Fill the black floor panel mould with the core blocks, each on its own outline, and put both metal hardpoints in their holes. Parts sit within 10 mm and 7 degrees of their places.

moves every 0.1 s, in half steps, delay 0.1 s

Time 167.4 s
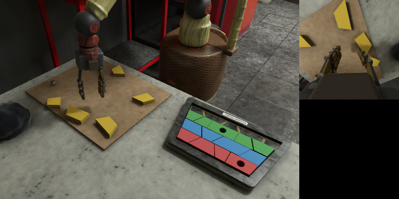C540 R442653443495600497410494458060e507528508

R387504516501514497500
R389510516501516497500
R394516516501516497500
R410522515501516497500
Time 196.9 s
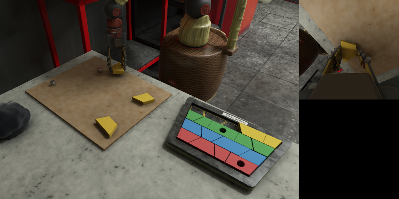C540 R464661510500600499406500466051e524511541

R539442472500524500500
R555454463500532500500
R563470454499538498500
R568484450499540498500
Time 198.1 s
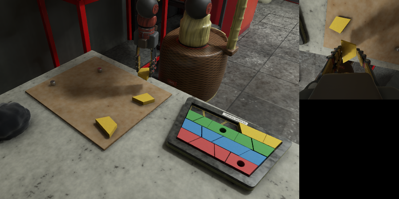C540 R502651482499600500410499543051e545505538

R570498449499540496500
R570498449499540496500
R568500450497538499500
R568498450497538499500
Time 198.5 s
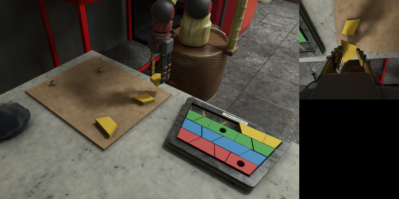C540 R516651471499600501425499566051e549505535

R568498450497540497500
R570498449497540497500
R570500449499540496500
R570498449499540498500
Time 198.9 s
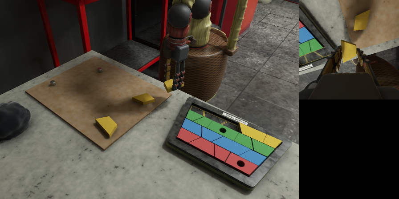C540 R531651460499600500447499585051e552506529

R568498450499540498500
R568498450497538499500
R568498450497540497500
R568496450497540497500
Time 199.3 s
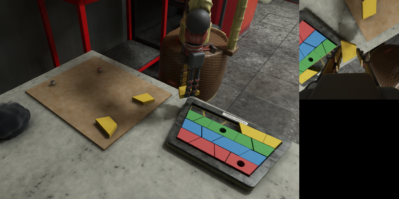C540 R545651449499600501473499596051e556508523

R568496450499540496500
R570498449499540498500
R570500449497540499500
R568502450497538499500
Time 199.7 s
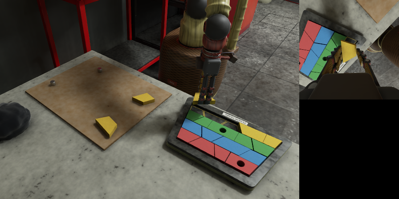C540 R559652438499600501502499600051e561510515

R566504453499538498500
R566506453499540498500
R563510454497540499500
R558512458497538499500
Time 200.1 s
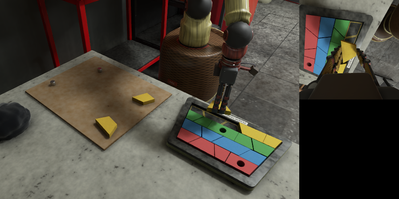C540 R573654428499600501530500596051e567514507

R548514467497538499500
R538514475497538499500
R526514483499532498500
R514508491499522498500
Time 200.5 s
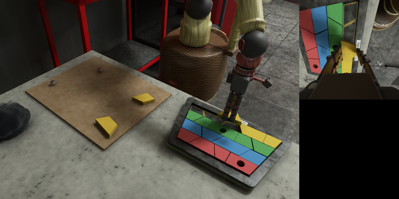C540 R581657422499600500553500585051e570519501

R507504496499512498500
hold
hold
hold
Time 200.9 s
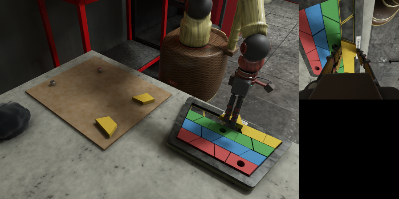C540 R582658421500600500558500582051e571519500

hold
hold
R499496504
hold
R499496504
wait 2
R498500501
R496506499
R496512499
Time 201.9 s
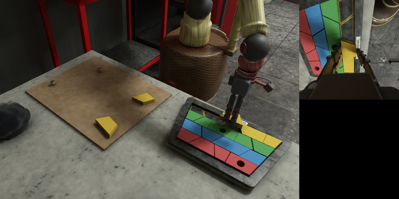C540 R582659421500600500558500582051e571520499

R500514500
R503514497
R504510494496500501500
R503506497491500505500
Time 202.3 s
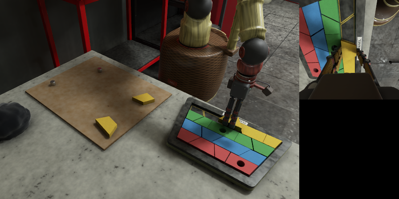C540 R582662420500600500558500582051e571522497

R503504503486500509500
hold
R501498504495500504500
R499500503495500504500
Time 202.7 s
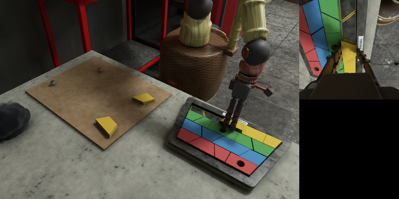C540 R583663420495600494557508581051e573521499

R499502504492500507510
R502498506491500505509
hold
hold
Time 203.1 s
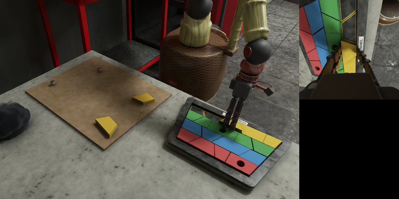C540 R583664420492599489557514581051e574520501

hold
hold
hold
R499486503
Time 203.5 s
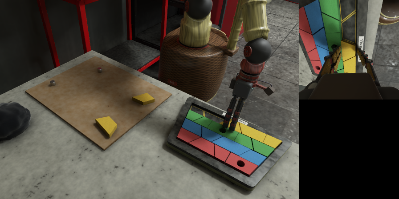C540 R583664420492599489557514581060e574520501

R497472503
R480454503502502499500
R454444503502504499500
R424452500502506499500
